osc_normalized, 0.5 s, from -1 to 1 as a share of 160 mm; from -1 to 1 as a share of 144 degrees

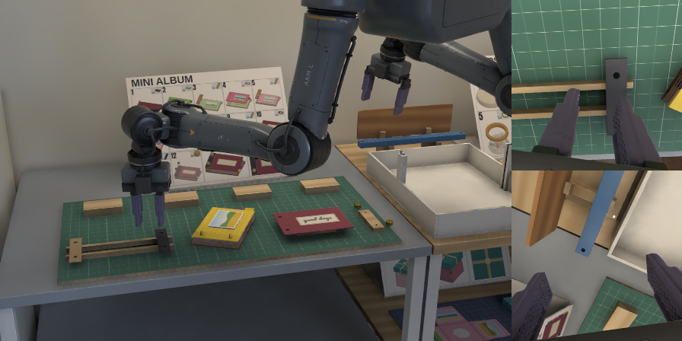R 278 -262 193, 18 0 -98, -98 0 -18, 94. L 371 436 68, 0 -1 -100, -72 -69 1, 35. Base. Camera -705 1205 702, 65 -66 -37, -71 -70 -1

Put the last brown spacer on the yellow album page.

[0.000, 0.000, 0.000, 0.000, 0.000, 0.000, -1.00, 0.352, 0.678, -0.024, -0.001, -0.001, 0.072, 0.25, 0.000, 0.000, 0.000]
